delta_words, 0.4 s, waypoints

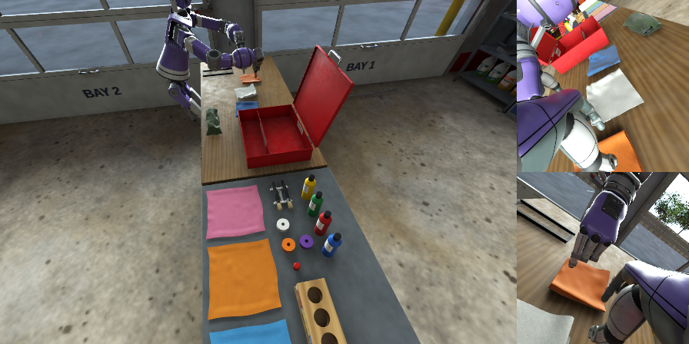R -35 768 1614, -1 100 10, -7 -10 99, 26, tips 15 19 124, 15 75 125, 7 43 74, -10 41 66. L -134 771 1697, -2 100 9, -33 -10 94, 27, tips 15 -18 124, 15 -75 126, 6 -44 74, -10 -40 66. Base. Camera 1734, -1 76 64, 100 2 0

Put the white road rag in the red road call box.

R left 18 up 27 near 43 tipnear 6 cw 5 open 2t500498500i500501500m500500499r500500500 L left 14 up 24 away 39 tipnear 5 ccw 8 tipright 1t500499500m500500500r500500499 B500500500
